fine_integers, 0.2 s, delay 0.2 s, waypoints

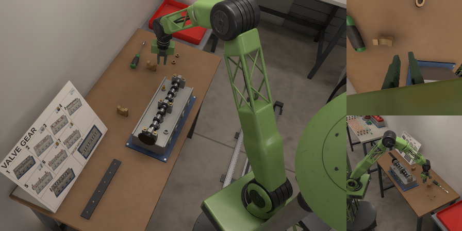R 859 30 87, 1 -2 -100, -57 -82 1, 21. Base. Camera -64 686 1205, 45 -39 -81, -53 -84 11
85882,3012,8744,29843,-9267,198,2100,0,0,0

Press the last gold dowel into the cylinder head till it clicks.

89528,833,7156,31250,-1929,-3141,2042,0,-9,0
